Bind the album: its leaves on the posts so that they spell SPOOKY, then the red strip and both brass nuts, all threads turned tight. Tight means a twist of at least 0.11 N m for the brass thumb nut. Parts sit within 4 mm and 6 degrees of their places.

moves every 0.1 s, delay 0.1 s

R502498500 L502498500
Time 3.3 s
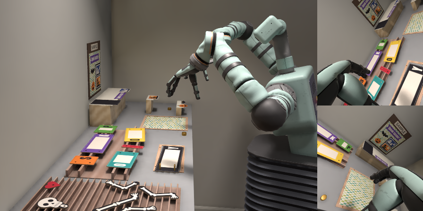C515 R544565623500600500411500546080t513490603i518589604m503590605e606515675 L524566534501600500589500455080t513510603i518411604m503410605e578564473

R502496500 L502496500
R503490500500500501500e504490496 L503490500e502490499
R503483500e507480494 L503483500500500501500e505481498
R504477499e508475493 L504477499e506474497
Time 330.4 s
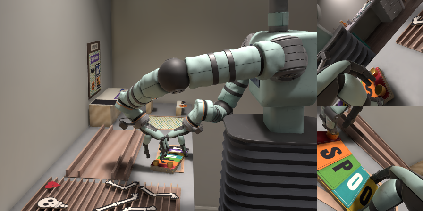C515 R519627554498600500403498525080t512493604i518586605m504586605e574599615 L501617523500600500401500512032t512483604i520438606m506438606e514539477

L501499500
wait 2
L502501499
L503503498
L503506498
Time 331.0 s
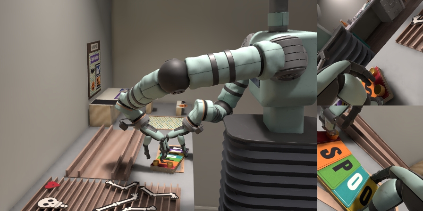C515 R519627554498600500403498525080t512493604i518586605m504586606e574599615 L501618523500600500401500512032t512483604i520438606m506438606e514540476

Rt503517503 L502508499
L502506500
L502503500
L501501500
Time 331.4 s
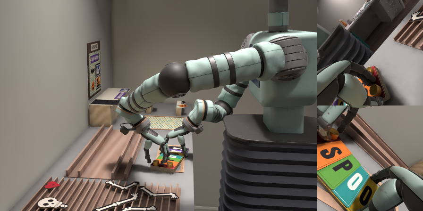C515 R519627554498600500403498525080t513493604i518586605m504586606e574599615 L502621522500600500401500512032t512483604i520438606m506438606e514542477

hold
hold
L501500500500500499500t500495500i500506500m500506500
hold
L500500500t500495500i500507500m500506500
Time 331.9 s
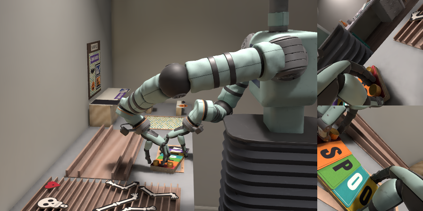C515 R519627554498600500403498525080t513493604i518586605m504586606e574599615 L502622522501600500401501512030t512482604i520439606m506439606e515543477

Lt500496500i500508499m500506499
Lt500496500i500508499m500506500
L500501500500500501500t500496500i500507499m500505500
Lt500501500i500506500m499500500
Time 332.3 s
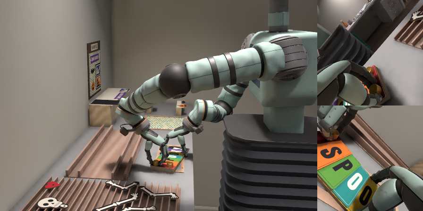C515 R519627554498600500403498525080t513493604i518586605m504586606e574599615 L502622523501600500401501512017t513477605i520446606m506447605e515543477

Li500505500
Lt501492498i499503499m500504499
L500501499t502479493i498507496m500510496
Rt501516503i499485503 Lt503469487i497513494m499514493
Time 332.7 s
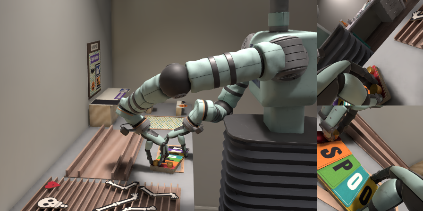C515 R519627554498600500403498525080t514493604i518586605m504586606e574599615 L502622523501600500401501512015t513477605i521449606m505448605e515543477

Lt503469486i497515494m499515493
Lm499515492
hold
L501500500500501500500
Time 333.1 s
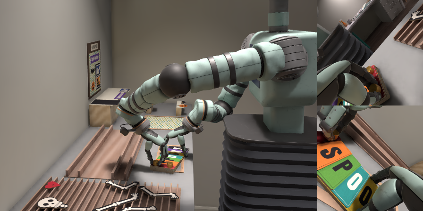C515 R519627554498600500403498525080t513493604i518586605m504585606e574599615 L502622522500600500401500512011t513474604i520450605m504449605e515543477

L501500499500507500500
L501500499500513500500
L502500499500515500500e499498511
L502500499500515500500
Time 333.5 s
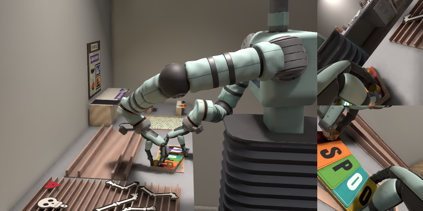C515 R519627554498600500403498525080t513493604i518586605m504585606e574599615 L502622522500600500403501525011t515474604i519450605m504450604e514543479

L501500499500509500500
hold
L501500499500501500500t498471487m501512494
hold
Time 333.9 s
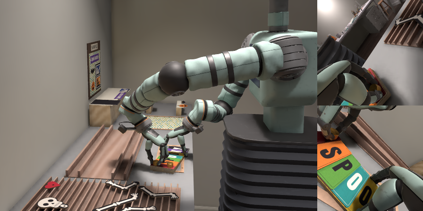C515 R519627554498600500403498525080t513493604i518586605m504585606e574599615 L502622523501600500406501535011t516474604i519450605m504451604e514542481

L501500499500501500500
L501500498500504500500t497471486
L501500498500507501500
L500500498500509501500
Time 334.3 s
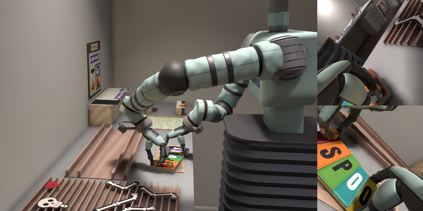C515 R519627554498600500403498525080t513493604i518586605m504585606e574599615 L502622523500600500408500540012t516474604i520450605m506450605e514542482

L500500498500509500500
hold
Lt496470486i498514494
hold
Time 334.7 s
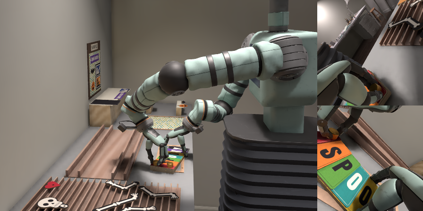C515 R519627554498600500403498525080t513493604i518586605m504585606e574599615 L502622523501600500411501546012t516474604i520450605m506450605e514542483

hold
hold
L501500498500505500500
Rt500517503m500498500 L501500497500509500500t496471486
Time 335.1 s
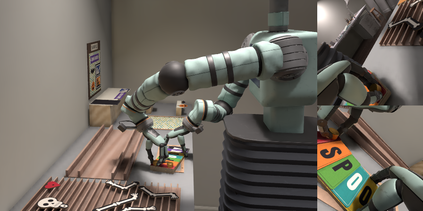C515 R519627554498600500403498525080t513493604i518586605m504585606e574599615 L502622523501600500413501549011t515474604i520450605m506450605e514542483

L501500498500507501500
L501500498
hold
hold
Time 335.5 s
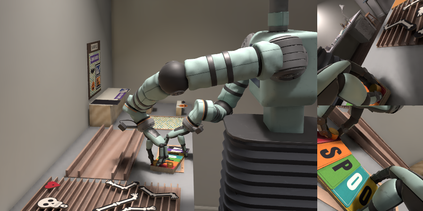C515 R519627554498600500403498525080t513493604i518586605m504586606e574599615 L502622522500600500415500553012t514475604i520450605m506450605e514542483

Lt497477491i498509496m499510495
Lt498492498i499503499m499504499
Lt500501500i500499500m500499500
Lt500501500i500499500
Lt500501500i500498500m501498500
Lt500502500i500497500m500497500
Lt500505500i500494500m500493500
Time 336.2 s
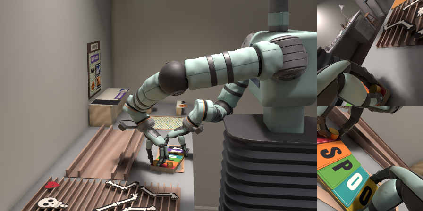C515 R519627554498600500403498525080t513493604i518586605m504586606e574599615 L502622522500600500416500554016t514477604i520448605m506448605e514542483

Lt500511500i500486500m500486500
Lt499512500i500485500m499486500
Lt499505500i500487500m499488500
Lt499500500i500491500m499491500
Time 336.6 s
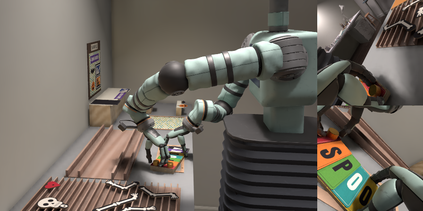C515 R519627554498600500403498525080t513493604i518586605m504586606e574599615 L502622522500600500416500554035t514486604i520438605m506438605e514542483

hold
Li500498501m499495501
Lt500499500i500500501
Li500502501m499497501
Li500503500m500498501
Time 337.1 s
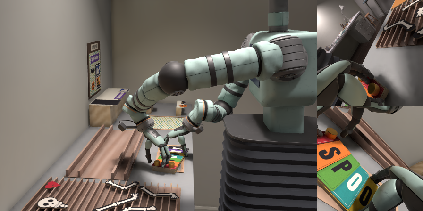C515 R519627554498600500403498525080t512493604i518586605m504586606e574599615 L502622522500600500416500554040t513486604i520432605m505433605e514542483

Rt503517503m499497500 Li501504500m500499501
Rt502513503i499490502m500498500 Lt500499500i500501500m500500501
Rt501504501i500497501m500499500 Li500505500m500503500
Rt500499500i500501500m500501500 Lt500492499m500503499
Rt500499500i500501500m500502500 Lt501482496i499509499m500509498
Rt500499499i500501499m500502500 Lt502474492i499513497m500513496
Rt500499500i500502499m500503500 Lt500507501i500502500m500500501
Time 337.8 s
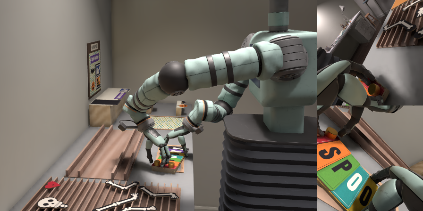C515 R519627554498600500403498525080t512490603i519588605m504587605e574599615 L502622522500600500416500554022t513474602i520438605m505440604e514542483

Rt500495498i500506497m500506498 Lt499516503i501496501m500495502
Rt500490494i499509495m500509495 Lt498518503i501493501m500494502
Rt501491495 L501499499500500500500t499507501i501494501
Rt501496498m500506497 L501500499t500501500i501494501
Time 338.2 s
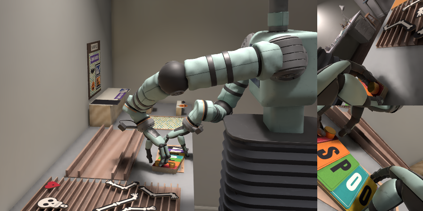C515 R519627554498600500403498525080t512485601i518593602m504592604e574599615 L502622522500600500416500554032t513484604i520440605m505438605e514542483

Lt500498500m500498501
Rm500501500
Rt500500499 Li500497501
hold
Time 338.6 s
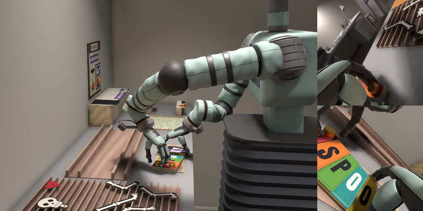C515 R519627554498600500403498525080t513481599i518597599m504598601e574599615 L502622522501600500416501554035t513485605i520437605m505437605e514542483

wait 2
Li500497500
R501498500 L502499499m501499500
R501496500 L502498499
R501489500 L501492500
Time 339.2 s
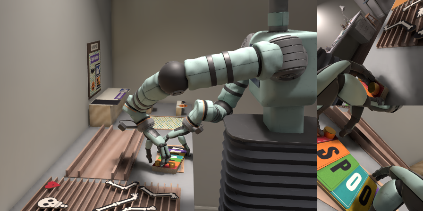C515 R519627554498600500403498525080t513482599i518597599m504598601e574599615 L502622522501600500416501554036t513484605i520435606m506436605e514542483

R501482501 L501484499i500501500
R502474506 L501474494i500503500m499501500
R503467514e505503497 L500467488
R503464523e506502501 L499463478
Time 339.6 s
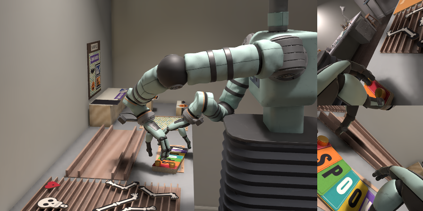C515 R519618556498600500403498525080t513482599i518597599m504598601e576600613 L502613520500600500416500554036t513484605i520436606m506436605e513537480

R504464529e509503502 L498463470
R504466531e510503499 L497465468
R504469529e508504494 L498468470
R503476522e505503492 L499475477
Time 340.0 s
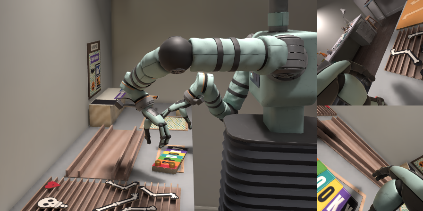C515 R520603569498600499403498525080t513482599i518597599m504598601e580601613 L501598507500600500416500554035t513484605i520437606m505437605e514525468

R502484514e503502493 L500484485
R502492507 L500491493
hold
hold
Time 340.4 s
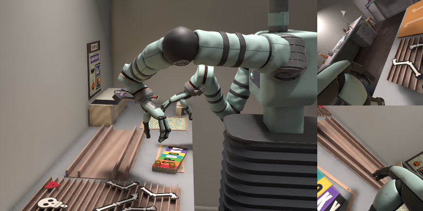C515 R521597574498600500403498525080t513482599i518597599m504598601e582602610 L500592502500600500416500554035t513484605i520437606m505437605e516519461

hold
R501498500
hold
hold
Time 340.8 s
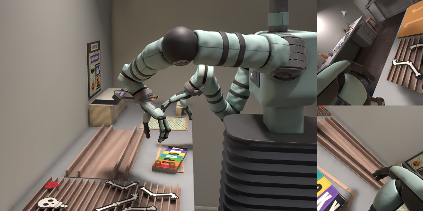C515 R521597574498600500403498525080t513482599i518597599m504598601e582602610 L500592502501600500416500554035t513484605i520437606m505437605e516519462

hold
hold
hold
hold
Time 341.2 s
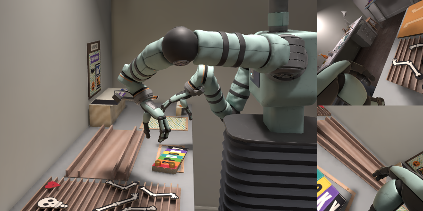C515 R521597574498600500403498525080t513482599i518597599m504598601e582602610 L500592502501600500416500554035t513484605i520437606m505437605e516519462

hold
hold
hold
hold
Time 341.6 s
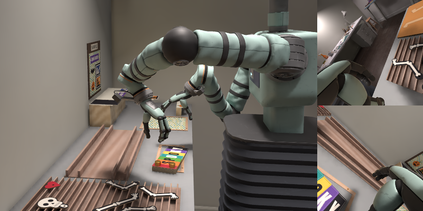C515 R521597574498600500403498525080t513482599i518597599m504598601e582602610 L500592502501600500416500554035t513484605i520437606m505437605e516519462

done
